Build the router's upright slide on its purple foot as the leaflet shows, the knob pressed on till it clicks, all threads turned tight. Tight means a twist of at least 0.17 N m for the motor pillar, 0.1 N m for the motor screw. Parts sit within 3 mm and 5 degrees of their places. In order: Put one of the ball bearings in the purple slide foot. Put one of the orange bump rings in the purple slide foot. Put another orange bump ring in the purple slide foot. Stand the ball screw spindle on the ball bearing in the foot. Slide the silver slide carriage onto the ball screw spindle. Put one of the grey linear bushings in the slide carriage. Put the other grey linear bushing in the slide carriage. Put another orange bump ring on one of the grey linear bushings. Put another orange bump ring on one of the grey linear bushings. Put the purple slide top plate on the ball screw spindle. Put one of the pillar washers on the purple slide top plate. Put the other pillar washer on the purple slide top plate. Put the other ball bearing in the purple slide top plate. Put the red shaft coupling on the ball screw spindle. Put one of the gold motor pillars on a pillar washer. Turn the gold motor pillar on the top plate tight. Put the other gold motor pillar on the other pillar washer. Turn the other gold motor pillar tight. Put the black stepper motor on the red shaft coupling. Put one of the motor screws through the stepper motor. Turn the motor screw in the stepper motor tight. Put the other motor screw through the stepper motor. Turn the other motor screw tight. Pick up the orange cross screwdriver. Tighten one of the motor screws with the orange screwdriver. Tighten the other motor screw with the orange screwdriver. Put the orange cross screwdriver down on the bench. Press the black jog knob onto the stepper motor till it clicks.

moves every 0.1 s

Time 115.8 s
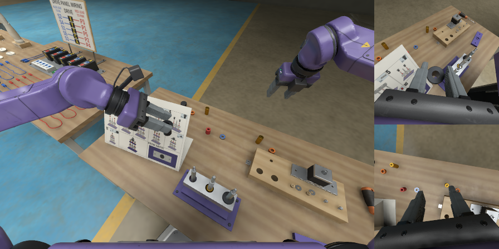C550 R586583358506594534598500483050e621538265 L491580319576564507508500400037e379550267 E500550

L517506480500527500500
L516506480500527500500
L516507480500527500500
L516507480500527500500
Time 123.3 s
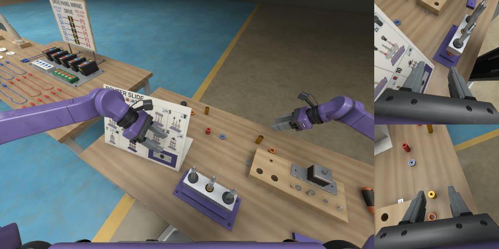C550 R603627357445576534555503583047e635568256 L480608322563576489487496401051e381555275 E500550

R505530473504475507500 L472488521501473505500
R505530473504475507500 L471487520501473505500
R505531473504475507500 L471487521500473505500
R505532472504476507500 L471487520500473505500
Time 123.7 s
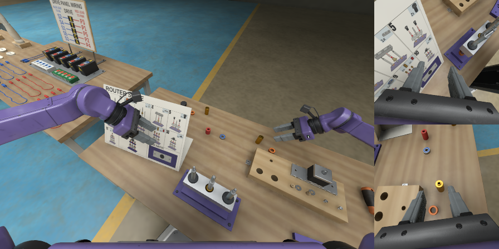C550 R605636349432570521532503595047e634570258 L472605328560580507515497401051e377555267 E500550

R505533473504477507500 L470487520499473505500
R505531477503480506500 L470487520499473505500
R504526483503485505500 L470487520498473505500
R502518490 L470487520497473504500
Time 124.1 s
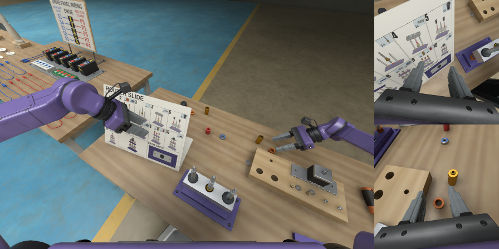C550 R606645341424565508511501599047e632572264 L463601334552583521542497409051e375555262 E500550

L470487519497473504500
R500504498500498500500 L470487519497473504500
L469488518496473504500
L469487518496473503500
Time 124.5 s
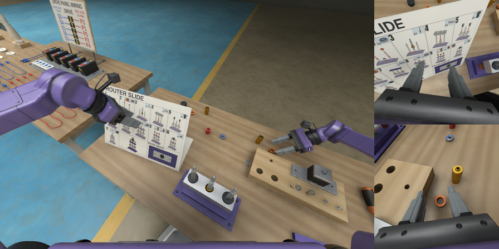C550 R606648340423564505507500600047e632573265 L455597339543585531563496422051e375554260 E500550

L469487518496474503500
L469487518496474503500
L470487517495474503500
L470487517495473503500
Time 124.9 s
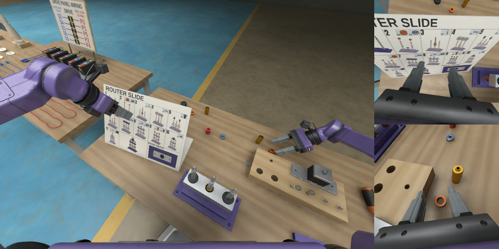C550 R606648340423564505507500600047e632573266 L446594344531588537581495442051e375552260 E500550

L470487516495473503500
L469487517496473504500
L469487516496473504500
L469487516496473503500
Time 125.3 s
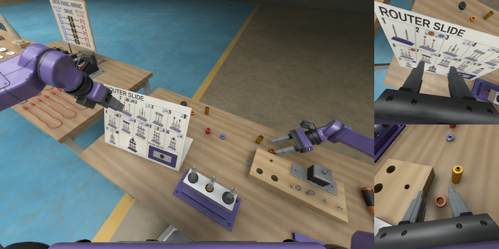C550 R606648340424564505507500600047e632573266 L436589350516591539595496470051e377548261 E500550

L469487516495473503500
L469487516495473503500
L469487515495473503500
L472488513496475503500
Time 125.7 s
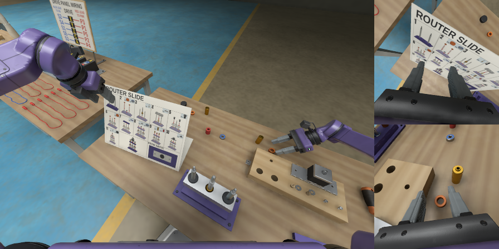C550 R606648340424564505507500600047e632573266 L426586355503593537600498498051e381543264 E500550

L476490511497479503500
L484493508498486502500
hold
L496498502
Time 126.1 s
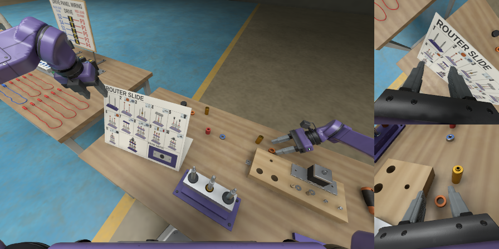C550 R606648340424564505507500600047e632573266 L420583358494594534599500516051e383540266 E500550

hold
L499500500500499500500
hold
hold
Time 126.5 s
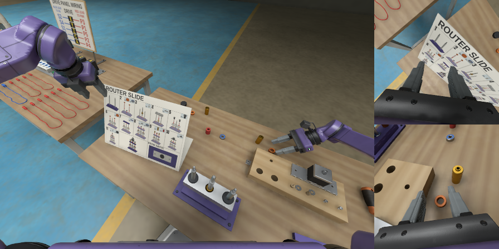C550 R606648340424564505507500600047e632573266 L420583358494594534598500517051e384539266 E500550

R499505501 L500500500
R498511503
R498516503
R499518503
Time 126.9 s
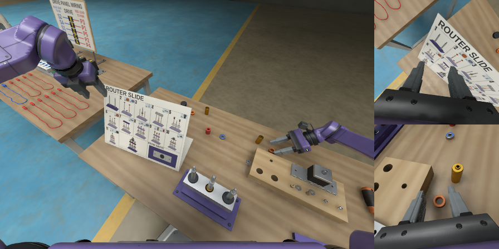C550 R606651341423564505506500600047e631573267 L420583358494594534598500518051e384539266 E500550

R500518502
R500516501
R500511500
hold
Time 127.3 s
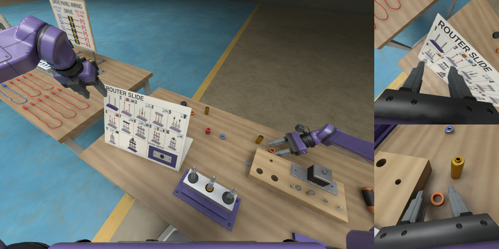C550 R606655341423564505507500600047e630575270 L420583358494594534598500518051e384539266 E500550

hold
R500501500501500500495
hold
R500500500500500500495
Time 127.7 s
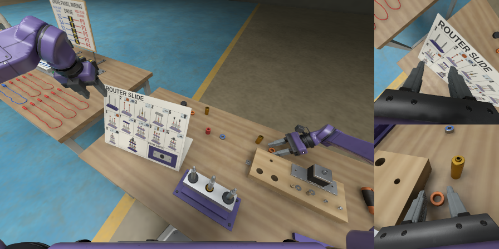C550 R606656341423564505507500600038e630575270 L420583358494594534598500518051e384539266 E500550

hold
R500500500500500500495
hold
R500500500500500500495
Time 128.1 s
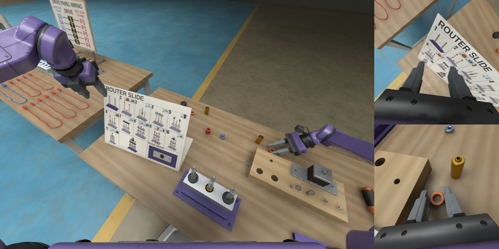C550 R606656341423564505507500600028e630575270 L420583358494594534598500518051e384539266 E500550

hold
R500500500500500500495
hold
R500500500500500500495
hold
R500500500500500500504
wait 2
R500492500
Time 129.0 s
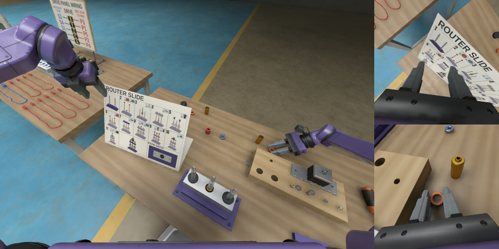C550 R606656341423564505507500600027e630575270 L420583358494594534598500518051e384539266 E500550

R499483499500499500500
R492468496500496500500
R483456491500493500500
R470449485500490500500
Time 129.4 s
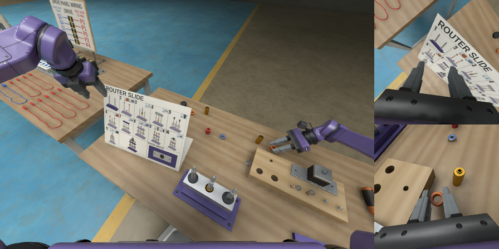C550 R603647340424564503503499600027e631573267 L420583358494594534598500518051e383539266 E500550

R459447480500488500500
R450449477500487500500
R445452475500486500500
R443453473499486500500
